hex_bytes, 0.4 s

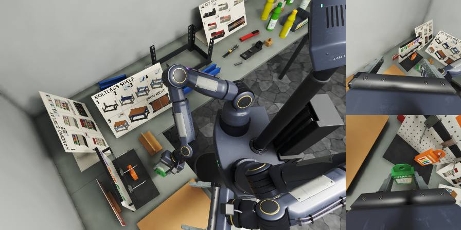R -92 1030 275, -61 76 -22, -77 -51 38, 55. L 29 671 75, -84 50 19, 22 0 98, 110. Base. Camera 1149, -3 87 50, 100 3 0

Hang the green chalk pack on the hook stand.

92086F85E8249D1D19883802803803800800800000800800800
